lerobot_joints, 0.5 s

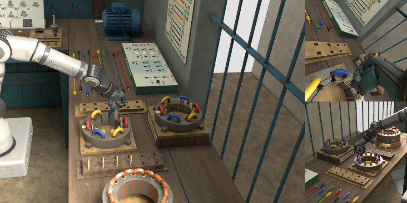R joints 16 11 15 108 25 29 -43, 524 41 897, 1 0 -100, 92 38 1, 0, tips 13 35 88, 16 43 90, 6 37 57. Torso joints 429. Base. Camera 373 -1055 1637, 22 82 -53, 97 -21 7
{"j1.pos": 15.8, "j2.pos": 10.9, "j3.pos": 15.1, "j4.pos": 108.0, "j5.pos": 25.2, "j6.pos": 28.8, "j7.pos": -43.1, "grip.pos": 0, "thumb_x.pos": 13.5, "thumb_y.pos": 35.4, "thumb_z.pos": 88.3, "index_x.pos": 16.5, "index_y.pos": 42.9, "index_z.pos": 90.0, "middle_x.pos": 5.5, "middle_y.pos": 36.9, "middle_z.pos": 57.0, "t1.pos": 429.0, "forward.pos": 0.0, "left.pos": 0.0, "turn_left.pos": 0.0}

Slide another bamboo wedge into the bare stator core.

{"j1.pos": 16.3, "j2.pos": 13.1, "j3.pos": 15.8, "j4.pos": 109.6, "j5.pos": 26.6, "j6.pos": 25.9, "j7.pos": -45.6, "grip.pos": 0, "thumb_x.pos": 18.2, "thumb_y.pos": 54.9, "thumb_z.pos": 75.5, "index_x.pos": 20.9, "index_y.pos": 24.5, "index_z.pos": 75.8, "middle_x.pos": 5.6, "middle_y.pos": 37.9, "middle_z.pos": 52.5, "t1.pos": 427.9, "forward.pos": -0.2, "left.pos": 0.0, "turn_left.pos": 0.0}
